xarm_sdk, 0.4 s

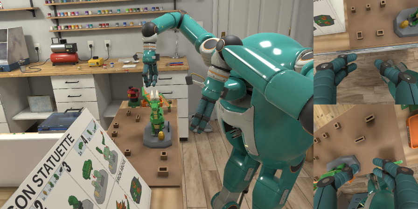R 315 -346 1053, 14 15 -98, -74 -64 -21, 29, tips 0 -23 145, 12 22 146, -12 23 146. L 372 104 1042, 35 -14 -93, -61 -78 -12, 36, tips 0 27 145, 12 -26 147, -12 -26 147. Base. Camera 776 667 1372, -41 -84 -36, -89 45 -5
right.set_servo_cartesian([315.0, -345.7, 1052.9, -168.1, 1.1, -49.1])
right.set_gripper_position(193)
right.move_thumb(0.0, -23.4, 145.3)
right.move_index(11.5, 22.3, 146.4)
right.move_middle(-11.5, 22.5, 146.3)
left.set_servo_cartesian([372.0, 104.1, 1041.5, -172.7, -20.9, -40.8])
left.set_gripper_position(240)
left.move_thumb(0.0, 26.6, 145.5)
left.move_index(11.5, -26.0, 146.6)
left.move_middle(-11.5, -26.2, 146.8)
base.move(0.0, 0.0, 0.0)

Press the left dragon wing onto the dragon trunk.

right.set_servo_cartesian([296.3, -365.4, 1040.4, -171.3, 7.3, -65.8])
right.set_gripper_position(192)
right.move_thumb(0.0, -23.2, 145.7)
right.move_index(11.5, 22.4, 145.8)
right.move_middle(-11.5, 22.6, 146.3)
left.set_gripper_position(242)
left.move_thumb(0.0, 26.9, 145.5)
left.move_index(11.5, -25.8, 146.6)
left.move_middle(-11.5, -26.2, 146.7)
base.move(-0.1, 0.1, 0.0)
